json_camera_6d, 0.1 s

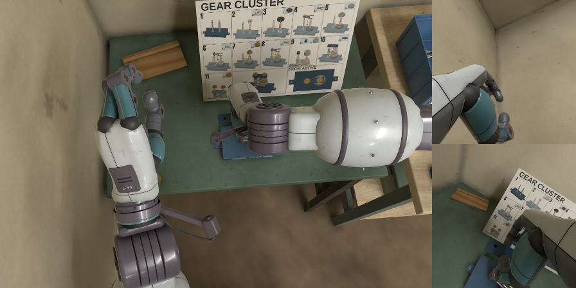R 51 -63 913, -7 33 94, -10 -94 32, 11, tips 24 36 133, 27 79 135, 9 56 79. L -107 -89 522, 3 -89 46, 28 45 85, 14, tips 24 -34 133, 26 -83 135, 9 -54 93. Camera 1849, -1 -33 -95
{"right": {"position": [0.051, -0.063, 0.913], "rotation": [-0.993, 0.072, -0.095, -0.099, -0.941, 0.324], "gripper": 0.011, "thumb": [0.024, 0.036, 0.133], "index": [0.027, 0.079, 0.135], "middle": [0.009, 0.056, 0.079]}, "left": {"position": [-0.107, -0.089, 0.522], "rotation": [0.959, -0.110, -0.263, 0.284, 0.452, 0.846], "gripper": 0.014, "thumb": [0.024, -0.034, 0.133], "index": [0.026, -0.083, 0.135], "middle": [0.009, -0.054, 0.093]}}

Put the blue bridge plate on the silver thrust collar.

{"right": {"position": [0.092, -0.058, 0.911], "rotation": [-0.997, 0.033, -0.073, -0.056, -0.941, 0.333], "gripper": 0.000, "thumb": [0.025, 0.047, 0.129], "index": [0.028, 0.068, 0.131], "middle": [0.009, 0.056, 0.079]}, "left": {"position": [-0.107, -0.090, 0.521], "rotation": [0.959, -0.112, -0.262, 0.284, 0.451, 0.846], "gripper": 0.014, "thumb": [0.024, -0.034, 0.133], "index": [0.026, -0.082, 0.135], "middle": [0.009, -0.054, 0.093]}}
